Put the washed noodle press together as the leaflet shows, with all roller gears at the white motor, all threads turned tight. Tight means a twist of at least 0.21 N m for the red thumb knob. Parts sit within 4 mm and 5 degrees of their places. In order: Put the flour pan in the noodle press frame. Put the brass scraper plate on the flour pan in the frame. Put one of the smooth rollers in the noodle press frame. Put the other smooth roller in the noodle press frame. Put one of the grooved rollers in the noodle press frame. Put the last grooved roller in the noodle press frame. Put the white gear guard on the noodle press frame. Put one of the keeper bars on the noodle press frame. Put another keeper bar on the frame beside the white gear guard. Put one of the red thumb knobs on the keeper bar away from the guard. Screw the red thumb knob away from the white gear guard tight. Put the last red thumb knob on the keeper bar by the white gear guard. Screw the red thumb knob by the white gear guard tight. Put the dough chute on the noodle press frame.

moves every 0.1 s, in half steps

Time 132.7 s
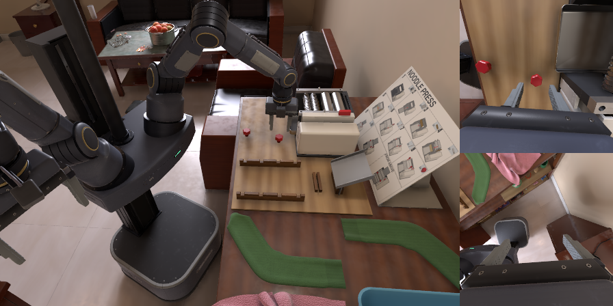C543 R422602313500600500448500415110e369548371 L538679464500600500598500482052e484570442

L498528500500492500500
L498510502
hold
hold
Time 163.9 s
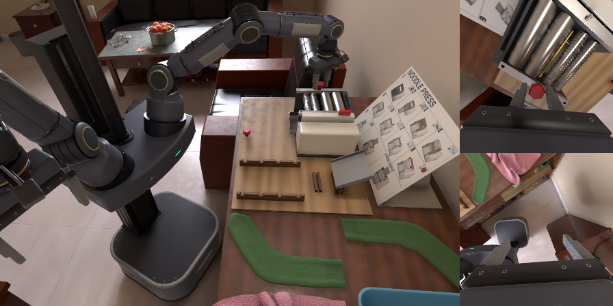C543 R422601313500600500448500415110e369548371 L582658501500600500412500453038e509584479

L498498500500392500500
L498498500500392500500
L498498500500388500500
L496498500500390500500e504512482
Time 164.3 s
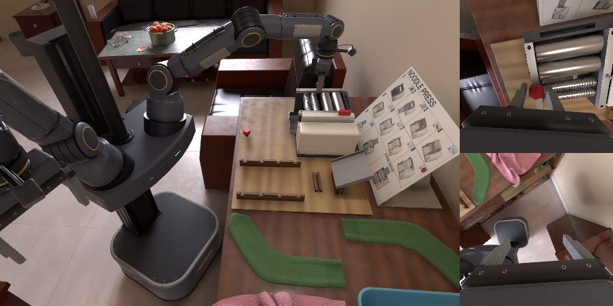C543 R422601313500600500448500415110e369548371 L582658501500600500475500403038e509585476

L496498500500390500500
L498498500500390500500
L498500500500390500500
L498500502500392500500e505516484
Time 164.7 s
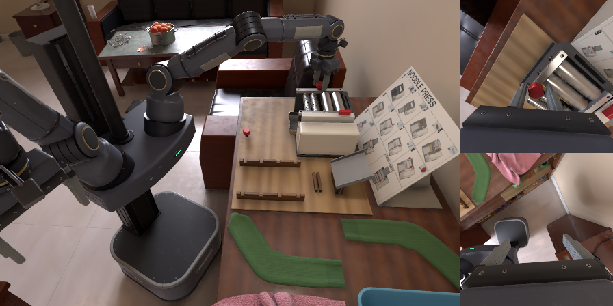C543 R422601313500600500448500415110e369548371 L582658501500600500545500411038e510588472

L498498502500390498500
L498498500500390498500
L498498500500392500500
L498498500500390500500
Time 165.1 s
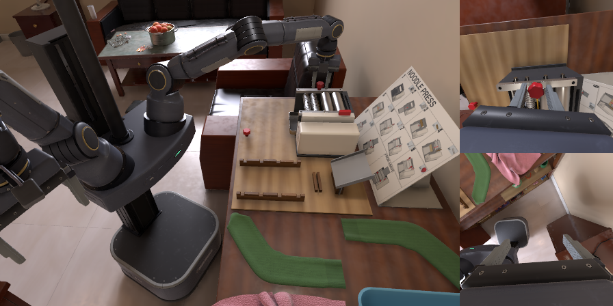C543 R422601313500600500448500415110e369548371 L582658501500600500598500482038e511590469

L498498500500388500500e505516488
L498498500500390500500
L498500502500394500478
L498498502500418500500
